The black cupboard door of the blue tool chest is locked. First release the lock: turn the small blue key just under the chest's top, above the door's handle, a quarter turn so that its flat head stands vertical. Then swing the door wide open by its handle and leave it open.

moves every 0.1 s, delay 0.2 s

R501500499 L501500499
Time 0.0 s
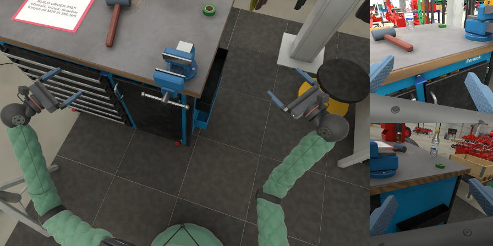C565 R584675370446507584577463553110e597789283 L390691380570507571567527431110e353785261

hold
R500499498
R500497498e499496501 L500500498e501498500
R500494498e499493501 Le502497499
R501492499e499491501 Le503496498
R501492499e499490501 Le504495497
R501490499e499488501 Le504494497
R501488498e499486501 L501500499e505494496
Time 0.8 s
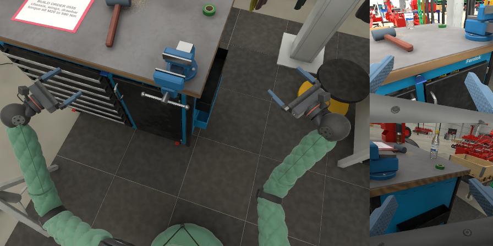C565 R583672370446507584577463553110e597786283 L390692380570507571567527431110e354784260

R501486498e499485501 Le506494496
R500485499e500483501 Le506493495
R500483499e500482501 Le507491494
R501482498e499481501 Le507491493
R501481498e499479501 Le508490493
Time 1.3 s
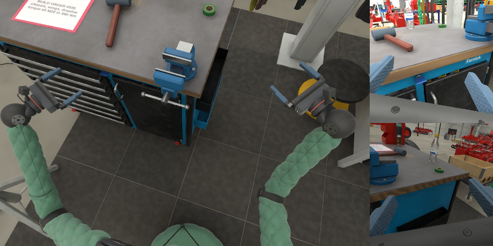C565 R583666370446507584577463553110e597778283 L390691380570507571567527431110e358781257

R501480499e499478501 Le509489493
R501479499e499477501 Le509489493
R501478498e499476502 Le509488492
R500477498e500476502 Le509488492
R500476499e500475502 Le509487492
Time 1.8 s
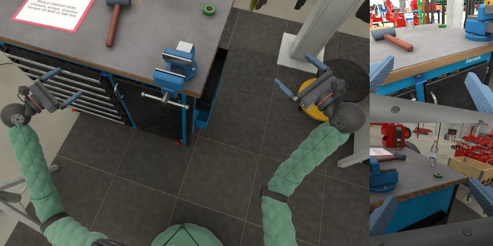C565 R584655370446507584577463553110e597767283 L390691380570507571567527431110e362776252

R501476499e500475502 Le509487493
R501476498e500475503 Le509487493
R501475498e500475503 Le509487493
R500476498e500475503 Le508486493
R501476499e500475502 Le509486493
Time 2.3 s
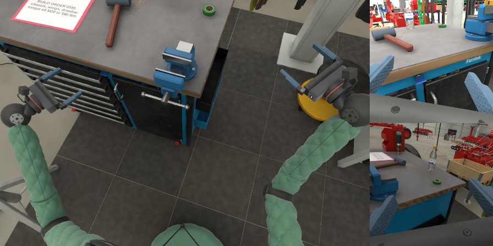C565 R583643370446507584577463553110e597755283 L390691380570507571567527431110e368770247

R501477499e499476502 Le509485494
R501478498e499477501 Le509485494
R500479498e499477501 Le508485494
R501478498e500477501 Le508484494
R501479499e499477501 Le509484495
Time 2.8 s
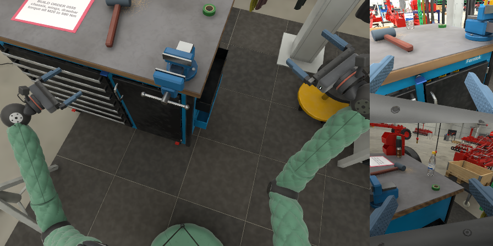C565 R583629370446507584577463553110e597743283 L390692380570507571567527431110e373763242

R501480498e499478500 Le509484495
R500481498e498479499 Le508484495
R501482498e498480499 Le508484495
R501483499e498481500 Le507485497
R501486499e499483500 Le506487498
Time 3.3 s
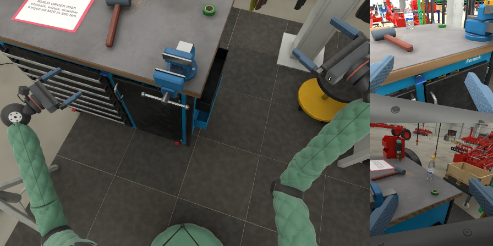C565 R583620370446507584577463553110e597733283 L390692380570507571567527431110e378756238

R500487498e500485501 Le504489499
R501488498e500487502 Le503490500
R501490498e500489502 Le503492501
R501491499e499490502
R501493498e499492502 L501499499
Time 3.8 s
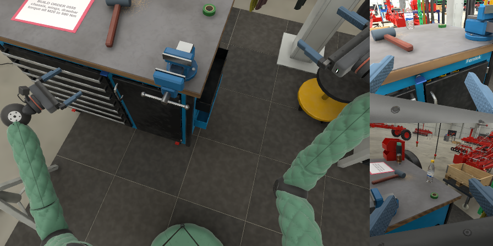C565 R583613370446507584577463553110e597726282 L390692380570507571567527431110e381751235

R501495498e499494502
Re500496502
L500499498
hold
hold
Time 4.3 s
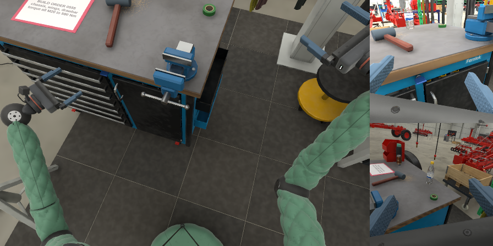C565 R583611370446507584577463553110e597724282 L390692380570507571567527431110e382749235

L501499499
hold
L502502500501500501500
L504509501504499505500
L506515504506497509500
L507519505509496512500
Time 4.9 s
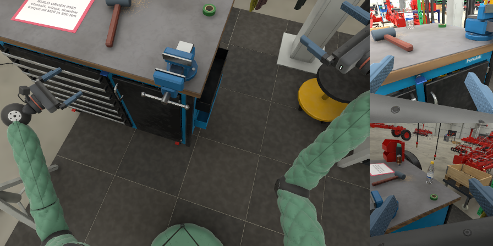C565 R583611370446507584577463553110e597724282 L391694381569508572567532433110e382750235

L507519506510495514500
L506519506510495515500
L506518506510495516500
L505516505511495516500
L505515505511495515500
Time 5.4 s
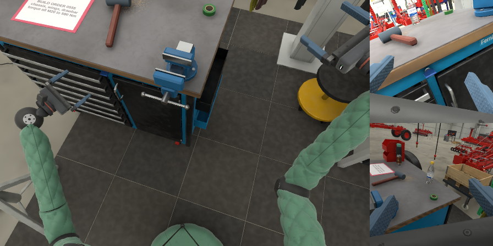C565 R584611370446507584577463553110e597724282 L394703385560512579560559446110e388753232

L505515505511495515500
L505514506510495515460
L505514505510494515460
L506513505511495515460
L506513506511495516460
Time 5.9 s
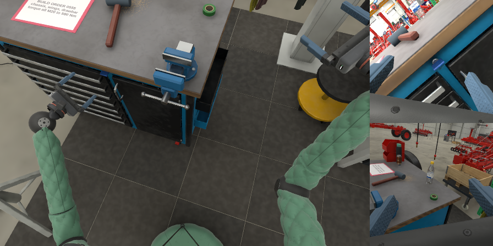C565 R584611370446507584577463553110e597724282 L396710388550511586547580462093e395756229

L505513507510495515460
L505514507510495515468
L506514508511495515500
L506513509511495515500
L508514511511495515500
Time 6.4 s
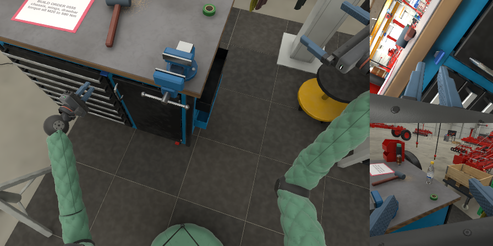C565 R584611370446507584577463553110e597724283 L399717392540507591524595482021e401759227

L508514513510495515500
L509514515509495514500
L509510516506497509500
L507506514504498505500
L504502508
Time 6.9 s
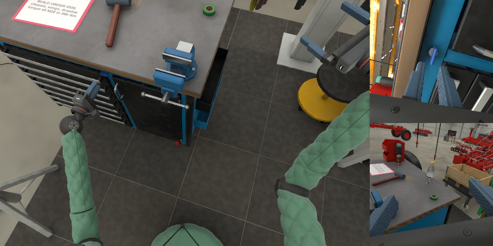C565 R584611370446507584577463553110e597724283 L403724400532501595502600499021e407761229

hold
hold
hold
hold
hold
L501500498
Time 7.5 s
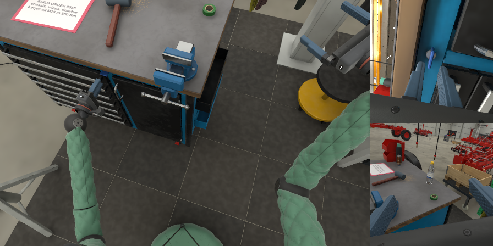C565 R584610370446507584577463553110e597724283 L404725402531500595500600500021e408761231

hold
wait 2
L502499505
L504499512
L507498518e507500523
L508499519
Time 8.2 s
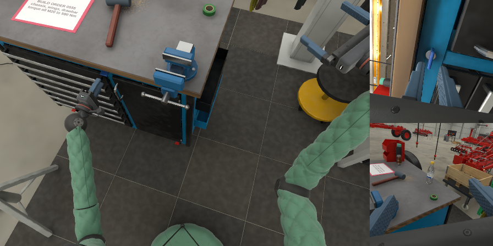C565 R584610370446507584577463553110e597724283 L404725404531500595500600500021e408761233

L508499518
L505500515
L504499511
L503500507
L503499503
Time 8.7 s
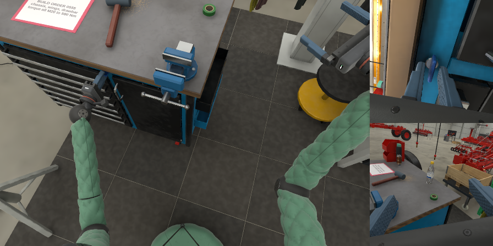C565 R583611370446507584577463553110e597724282 L407724413531500595500600500021e411761242

hold
L501500499
L500500499500500500479
hold
hold
hold
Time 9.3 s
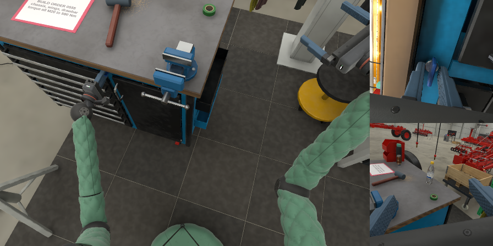C565 R584610370446507584577463553110e597724282 L408724414531500595500600500007e411761243

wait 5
L500498498
hold
hold
L500498498497500492500
L501498498494500482500
L501498498490500471500
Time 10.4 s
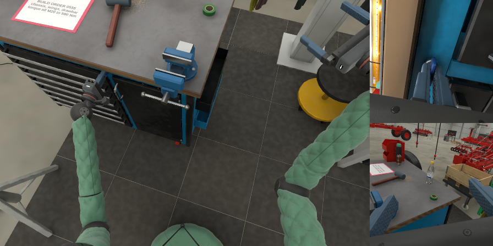C565 R584611370446507584577463553110e597724282 L408725414531500595503600499006e412761243

R501500498 L501498498488500463500
L501498498486500457500
L500498498485500454500
L500497498485499453500e544503521
L500497498485499456500
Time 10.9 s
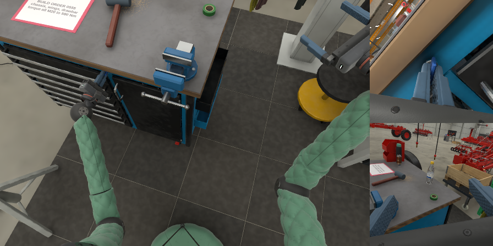C565 R584611370446507584577463553110e597724282 L408725414532500595563574479006e428764248

L500497499486499459500
L500497499488499462500
L500497499491500469500
L500497499493500477500
L499497499497500488500
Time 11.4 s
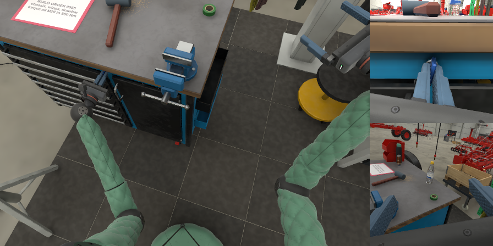C565 R584610370446507584577463553110e597724283 L408725414531501595595507469006e445765255

R500500498 L499497499500499496500
hold
hold
L499497499501500500520
hold
hold
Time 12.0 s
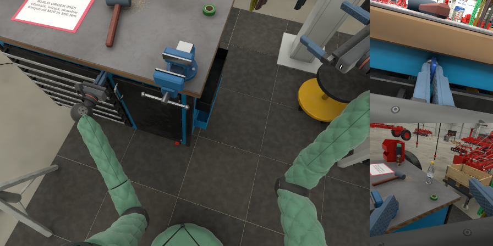C565 R583610370446507584577463553110e597724283 L408725414531501595595500469006e448764257

hold
L501501497
L499501489
L496501479500500502500
L494504470501499513500
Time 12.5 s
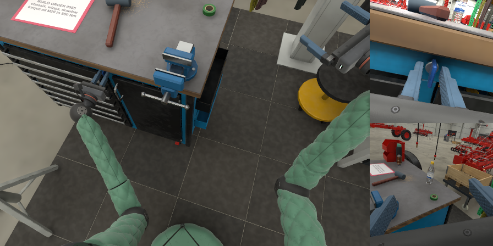C565 R583610370446507584577463553110e597724283 L407724413531500595595500469026e448765256

L494505467502498527500
L497508470504498540500
L499509475505500549500
L503511479504503554500
L505512482503504553500
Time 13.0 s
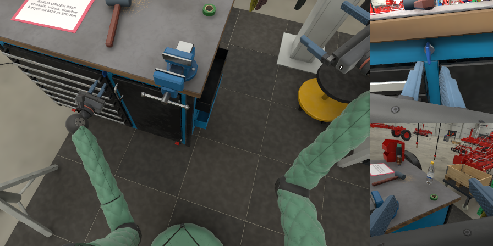C565 R583610370446507584577463553110e597724283 L405727398526511596582549472026e436767237

L507514486502506552500
L508515489501508552500
L508516493500511553500
L508518496499513552512
L508517500497515551500
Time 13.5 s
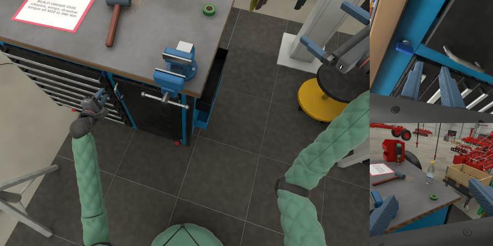C565 R583610370446507584577463553110e597724283 L408735392517531594504595468026e411762223

L509518502496516551500
L508518505495518550500
L507519506494520549500
L505519508492522547500e447466533
L505522510490523546500e451463541
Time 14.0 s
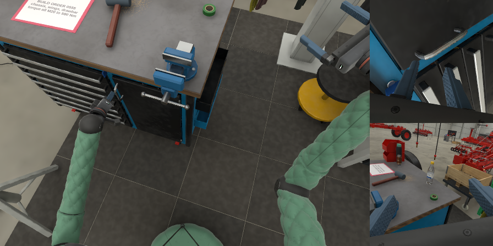C565 R583610370446507584577463553110e597724282 L412744394508549587422557475038e379748227

L505524514488520537500e459464548
L504525517487514526500e471469550
L503523518490506514500e491485541
L502519516494501505500
L501514511
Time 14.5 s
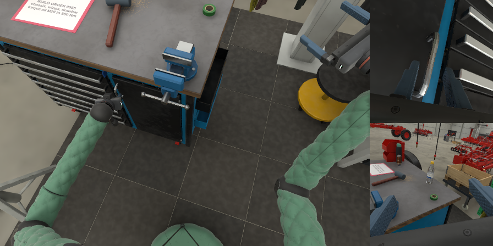C565 R583610370446507584577463553110e597724282 L414756402498567574400501497038e362733247

L500508507499500500462
L501503503
hold
hold
L499500499
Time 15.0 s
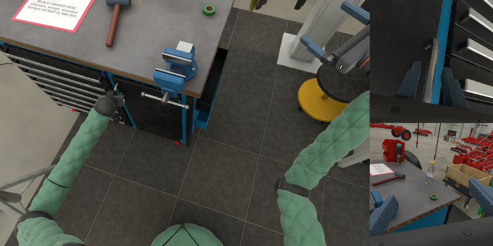C565 R583610370446507584577463553110e597724282 L414760406498569572400500497011e364734251

hold
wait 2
L497502491500499500500
L496503482500498500500
R501500498 L494503469500496500500
L494503459500495500500
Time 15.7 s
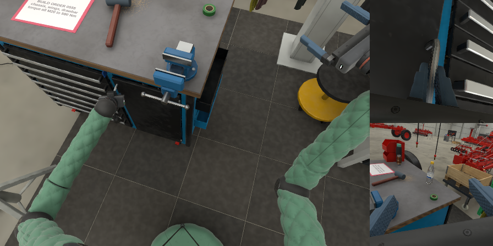C565 R583610370446507584577463553110e597724282 L414760403496569572400500495012e364735248

L496503450499494500500
L499504445499493500500
L504504443500493500500e506507455
L508504442500493500500
L512504442499493500500
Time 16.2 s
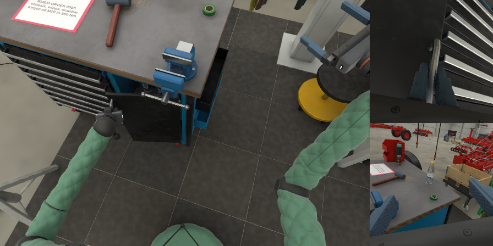C565 R584610370446507584577463553110e597724282 L413760376487569572402500482012e366738226

L516504443499493499500
L520504445499493500500
L524504447500493500500e525511461
L528504449500493499500
L532504450499493499500
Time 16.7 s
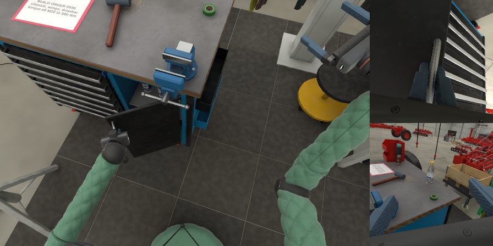C565 R584610370446507584577463553110e597724282 L422760351479569570404500471012e376744202

L535504453499493499500e537513469
L539504455499493500500e540513471
L542504459500493499500e543513475
L545504462500493499500e547514478
L547505466499493499500e549514482
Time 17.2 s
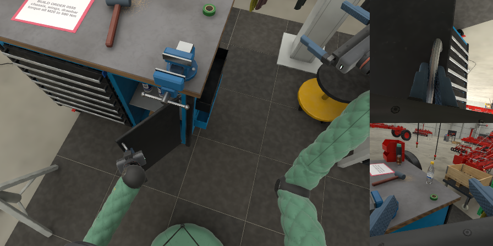C565 R584610370446507584577463553110e597724283 L442760326468569565410500456011e396750184

L550505469499493499500e553513485
L552505473500494499500e555513489
L553504477500494499500e555512493
L555505481500493499500e557512498
R499500499 L553505486500493499500e556509501
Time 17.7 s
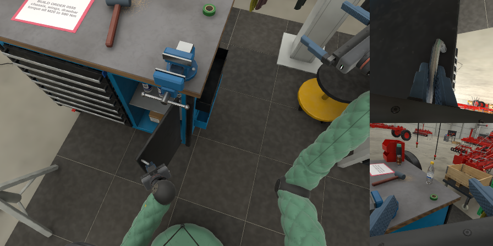C565 R584611370446507584577463553110e597724283 L465760314461569561416500446012e423756176

L549504490500494499500e544510510
R499500499 L542504494499496499500e523511523
L531504497499497499500e510510526
L521504499e502508524
L510504499500499499500e499505517
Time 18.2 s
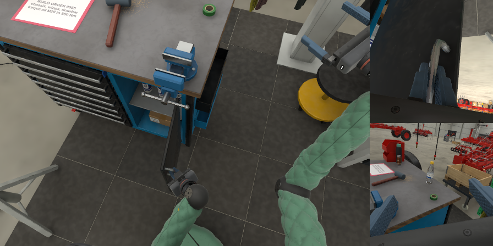C565 R584610370446507584577463553110e597724283 L488760309455569557422500437012e441760182

Le498503510
hold
hold
L500504500500501500514
hold
L499503500
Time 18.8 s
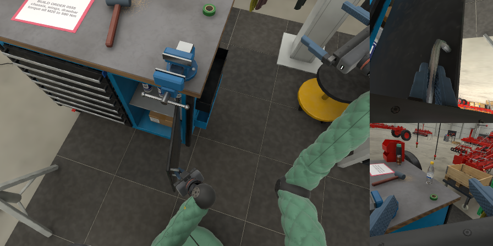C565 R584610370446507584577463553110e597724282 L491761309454569556422500437020e440762185

hold
L502499495
L508498488
L513496479
L518495471500502499500e497498494
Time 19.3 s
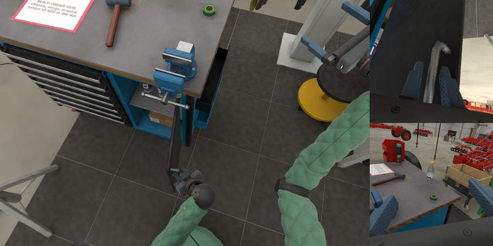C565 R584610370446507584577463553110e597724283 L492761307455569556422500437026e440761184

L519495467500505500540e488497494
L518496466500508500540e481496495
L515497468500509500540e479496497
L511498473500507500540e483497498
L507499481500504500540e492498497
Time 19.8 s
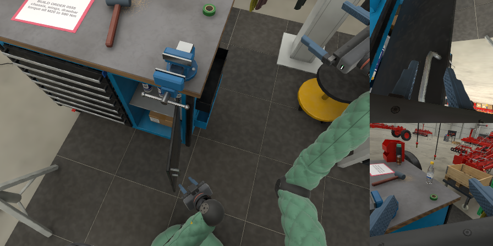C565 R584610370446507584577463553110e597724283 L501758293459569560417500444062e433759179

Le499500498
L501501498500501500500
hold
hold
hold
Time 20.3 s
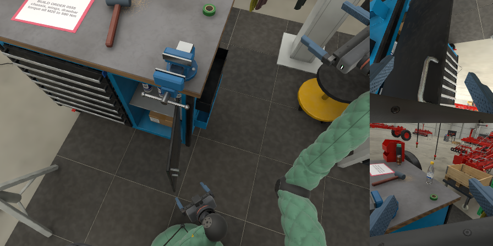C565 R584610370446507584577463553110e597724283 L504757287463569562414500449110e430758178

hold
L498502500
hold
L498502500
hold
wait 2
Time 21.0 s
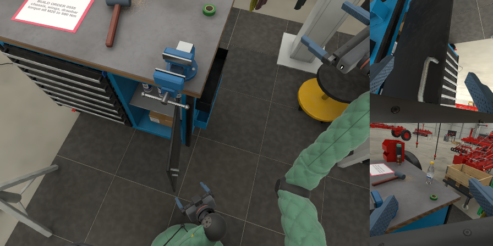C565 R584610370446507584577463553110e597724283 L504758287463569562414500449110e430758178

hold
hold
hold
hold
hold
